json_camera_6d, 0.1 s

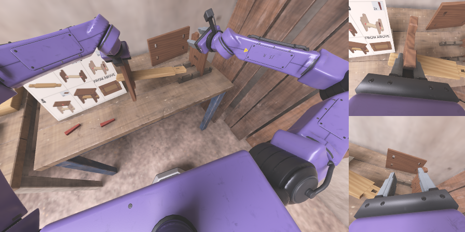R 99 -369 541, -41 -59 69, 70 -69 -17, 58. L -234 -249 525, -18 -13 98, 96 -22 15, 22. Base. Head -19 59. Camera 603, 0 -52 -86
{"right": {"position": [0.099, -0.369, 0.541], "rotation": [-0.579, -0.416, -0.701, 0.703, -0.690, -0.172], "gripper": 0.058}, "left": {"position": [-0.234, -0.249, 0.525], "rotation": [-0.195, -0.967, -0.165, 0.964, -0.219, 0.147], "gripper": 0.022}, "base": [0.000, 0.000, 0.000], "head": [-0.329, 1.026]}

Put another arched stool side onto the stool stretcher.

{"right": {"position": [0.135, -0.394, 0.555], "rotation": [-0.497, -0.594, -0.633, 0.793, -0.606, -0.054], "gripper": 0.058}, "left": {"position": [-0.234, -0.250, 0.523], "rotation": [-0.199, -0.965, -0.170, 0.965, -0.223, 0.140], "gripper": 0.000}, "base": [0.000, 0.000, 0.000], "head": [-0.329, 1.026]}
